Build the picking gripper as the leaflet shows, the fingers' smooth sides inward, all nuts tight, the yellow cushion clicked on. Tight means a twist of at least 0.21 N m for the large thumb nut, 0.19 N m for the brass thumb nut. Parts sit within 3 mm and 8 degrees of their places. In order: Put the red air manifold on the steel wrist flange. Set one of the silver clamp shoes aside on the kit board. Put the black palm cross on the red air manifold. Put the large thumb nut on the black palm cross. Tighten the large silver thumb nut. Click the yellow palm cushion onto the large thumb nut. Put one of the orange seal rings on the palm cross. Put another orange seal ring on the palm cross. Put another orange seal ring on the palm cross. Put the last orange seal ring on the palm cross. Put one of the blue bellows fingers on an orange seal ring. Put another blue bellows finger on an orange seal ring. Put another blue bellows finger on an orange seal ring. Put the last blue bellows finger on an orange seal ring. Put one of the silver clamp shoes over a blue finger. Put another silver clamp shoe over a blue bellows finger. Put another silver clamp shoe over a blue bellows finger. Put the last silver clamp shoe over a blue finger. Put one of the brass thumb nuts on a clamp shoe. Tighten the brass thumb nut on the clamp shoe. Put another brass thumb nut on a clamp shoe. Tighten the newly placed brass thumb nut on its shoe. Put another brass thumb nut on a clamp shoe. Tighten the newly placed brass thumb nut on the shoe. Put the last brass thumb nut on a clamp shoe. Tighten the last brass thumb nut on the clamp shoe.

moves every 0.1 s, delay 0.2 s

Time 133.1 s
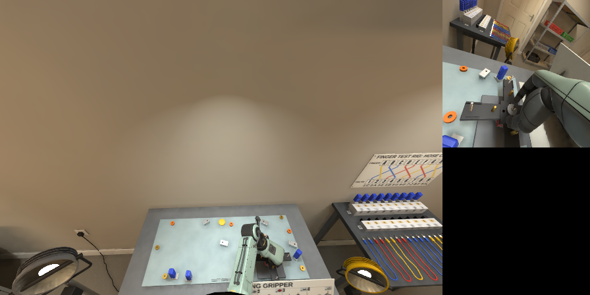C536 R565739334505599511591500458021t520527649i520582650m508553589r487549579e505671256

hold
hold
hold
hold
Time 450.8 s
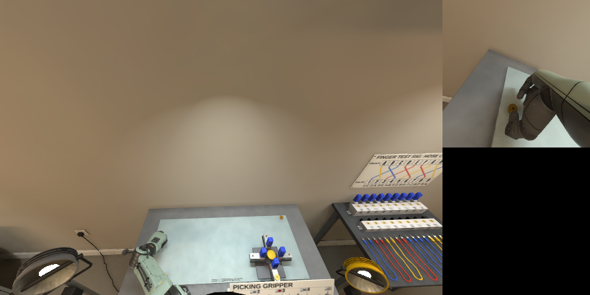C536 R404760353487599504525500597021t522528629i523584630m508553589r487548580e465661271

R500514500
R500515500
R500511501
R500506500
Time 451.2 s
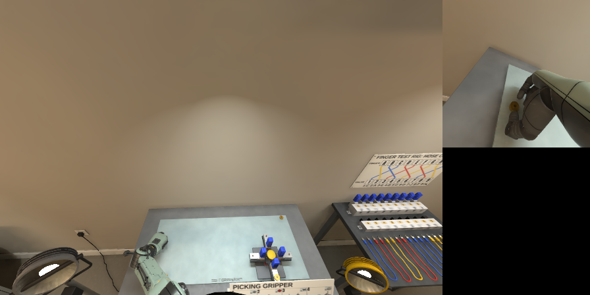C536 R404764353487599504525500597021t522528629i523584630m508553589r487548580e463660273

hold
hold
hold
Rt500501500i500498500
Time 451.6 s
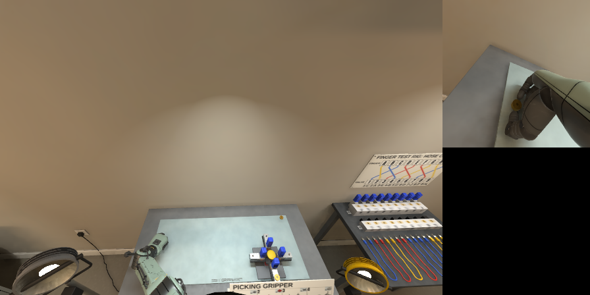C536 R404766353487599504525500597021t522528629i523584630m508553589r487548580e460658276

Rt500505500i500495500
hold
Ri501495500
Rt500502500i501495500
Ri501495500
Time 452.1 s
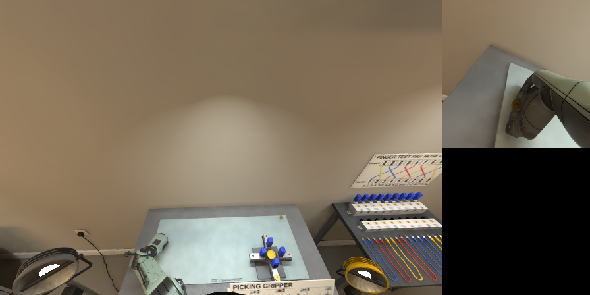C536 R404766353487599504525500597015t522532629i523580630m508553589r487548580e460658275

Rt500502500i500495500
Rt500503500i500495500
Rt500500499i500499500
Rt500502498i500498498m500500499r500500499
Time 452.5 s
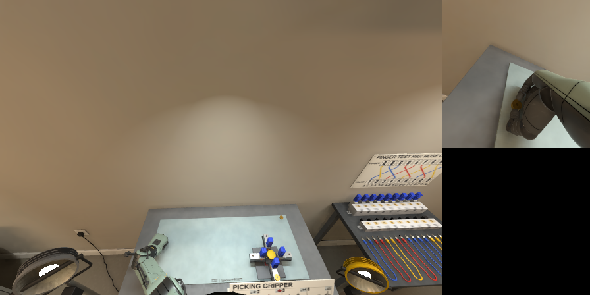C536 R404766353487599504525500597010t522535629i524574631m508553589r487548580e460658275

Rt501504497i501496497m500499496r500500496
Rt501505498
Rt500505499i501494498m500500496r500500496
R500498500m500500496r500500497
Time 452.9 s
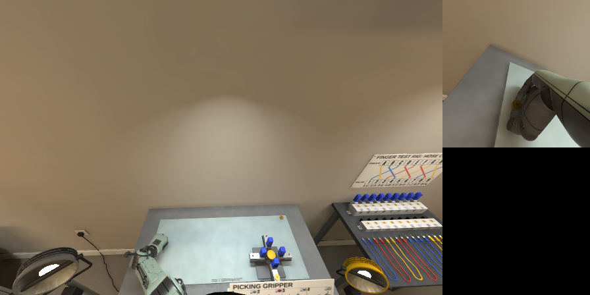C536 R404766353487599504525500597008t523536628i524574630m508552587r487548577e460658275

R501490500m500500496r500500497
R502482500m500500496r500501497
R503474500500501500500
R505470499500502500500m500500496r500501497
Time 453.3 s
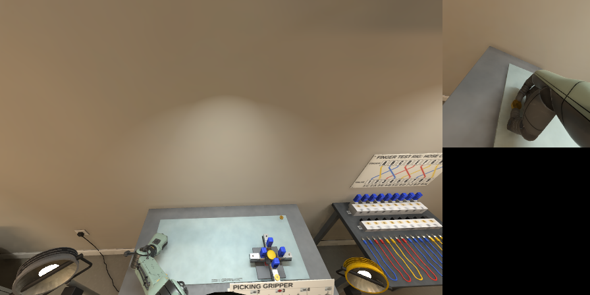C536 R405763353487599504525500597008t522536629i524573630m508552582r487548573e462659274

R509469498500504500500
R516468497500506500500m500501497r500501497
R522466497500509500500
R531468496500513500500
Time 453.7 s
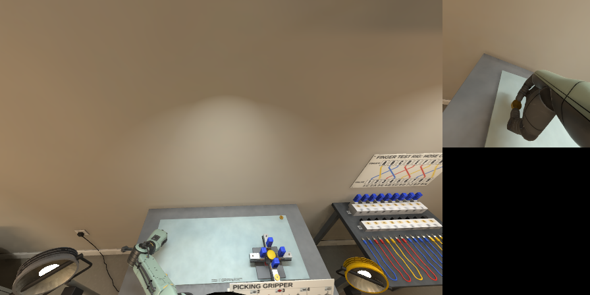C536 R408750353487599505529500596008t522536629i524573630m508552577r487550570e470664267

R540472494500516499500m500501499r500501499
R545478493499518499500
R547483494499519499500
R547487494500520499500
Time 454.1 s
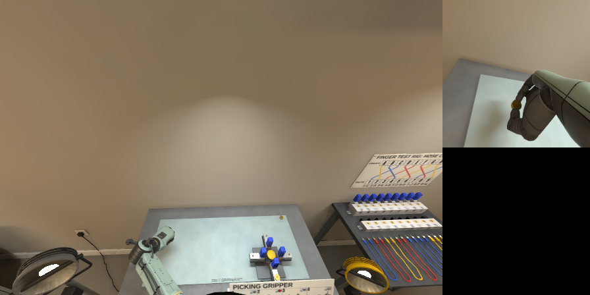C536 R422736350487599507548500588008t522536629i524573630m508554576r487551568e480669260

R547490494500520499500
R547492493500519499500
R548493493500519499500
R548494493500520499500
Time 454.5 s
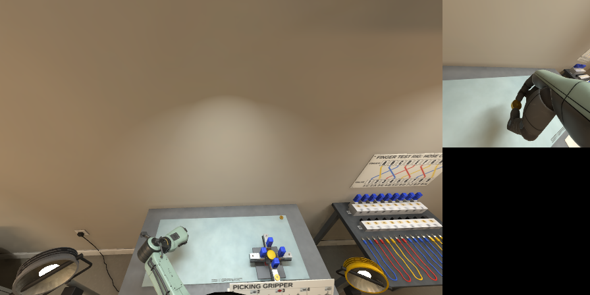C536 R443731347490599510571500570009t522536629i524573630m508554576r487551568e487671254

R547495494500520499500
R547496494500519499500
R547497494500519499500
R547498493499520499500
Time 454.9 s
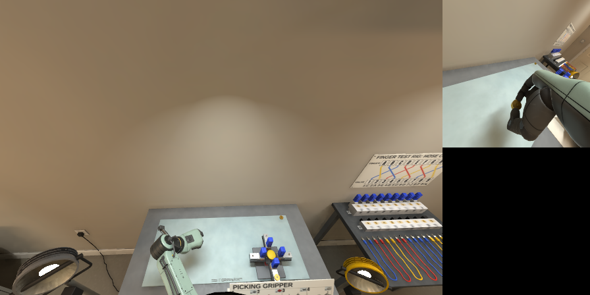C536 R464728344493599513588500547009t522536629i524573630m508554576r487551568e493672250

R547498493499520499500
R547498494500520499500
R548498494500520498500
R547498494500519498500
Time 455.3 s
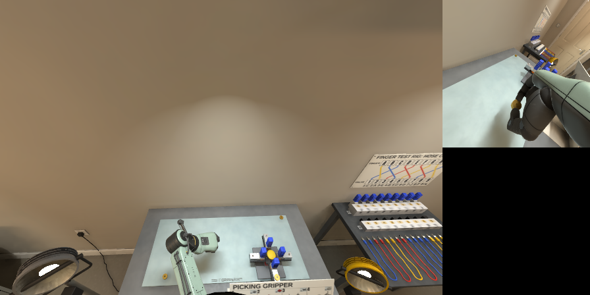C536 R484727341496599513598501520009t522536629i524573630m508554576r487551568e496672247

R547499494500519499500
R548500493500520499500
R548500493500520499500
R547500494500520498500
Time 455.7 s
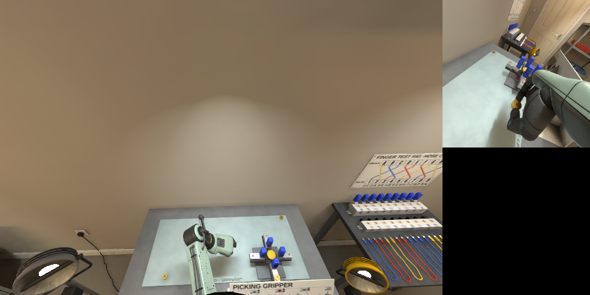C536 R505726338500599514600501491009t522536629i524573630m508554576r487551568e498672246

R547500494500519498500
R547501494500519499500
R547502494499520499500
R540509495499517498500
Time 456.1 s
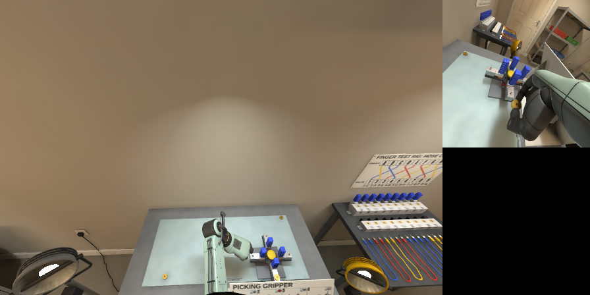C536 R525726335504599513593501464009t522536629i524573630m508554576r487551568e499672249

R529519497500512498500
R516523498
R506521499500502499500
R501514500500501499500
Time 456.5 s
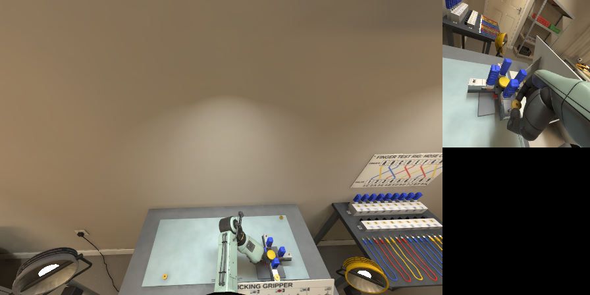C536 R540732333507599511583501444009t522536629i524573630m508554576r487551567e501671254

hold
hold
R501500500
hold
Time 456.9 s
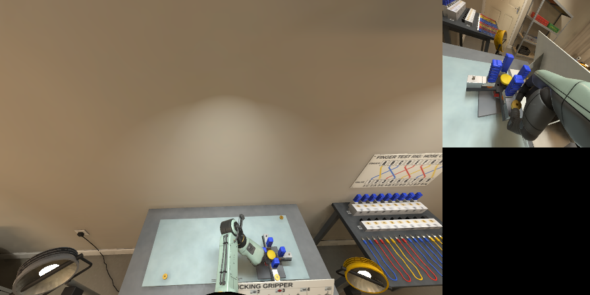C536 R541736333508599511583500444009t522536629i524573630m508554576r487551567e501671255

hold
hold
R499501499499500500500
R499502499498500500500
R500503499
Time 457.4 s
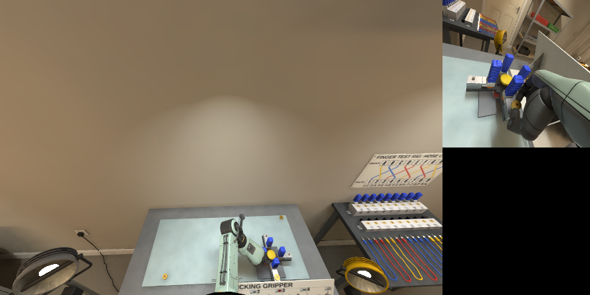C536 R541737333508599511583500444009t522536629i524573630m508554576r487551567e501671255

R500503500
R500504500
R500504500
R500505499
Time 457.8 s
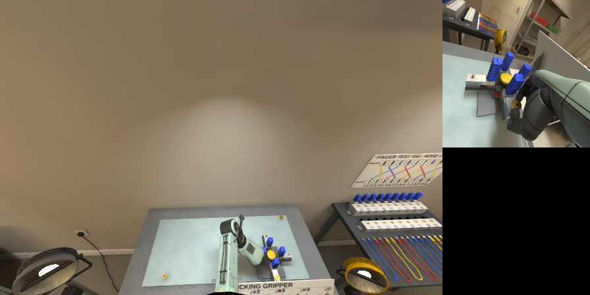C536 R541738333508599510583499444009t522536629i524573630m508554576r487551567e501671256

R500506499
hold
hold
R501500500i501495498
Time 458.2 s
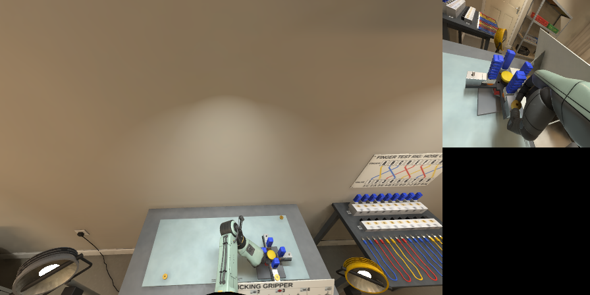C536 R541740333508599510583499444009t522536629i524573630m508554576r487551568e501671256

Rt500502499i500498499
Rt500499500i499500500
Ri500501500
Rt500499500
Rt500499500i500501500
Rt500498500i500502500
Rt500494500i499506500m500499502r500499502
Ri499506500m500499507r500498506
Rt500497500r500499506
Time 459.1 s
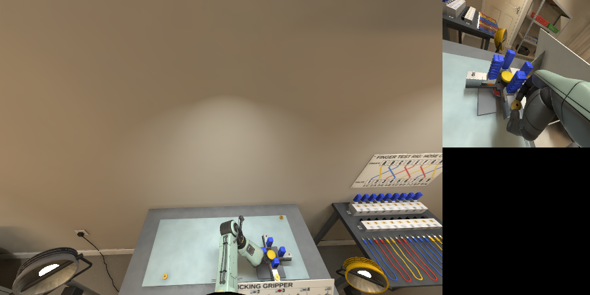C536 R541740333508599510583499444012t522533629i524575631m508554576r487551567e501671256

Rt501501500i500502500m500500507r500499507
R500500500500502500500t501503500m500500507r500499506
R500500500500505500500m500499506r500499505
R499500500500508500500
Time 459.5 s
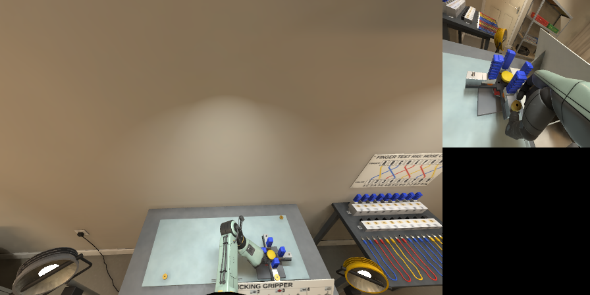C536 R541740333508599510583499444019t522529629i523581631m508553583r487549574e501671256

R499500501501511500500
R500499501501514499500
R500500500501517499500
R500500501501518500500
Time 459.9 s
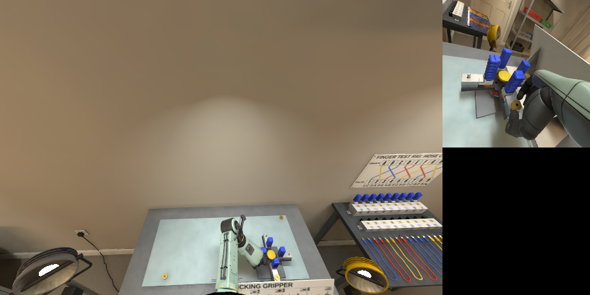C536 R541740333509599510575499434016t523531629i523581631m508552589r487548579e501671260

R500500501500518500500
R500500501500518499500
R500500501501517499500
R500500501501516499500
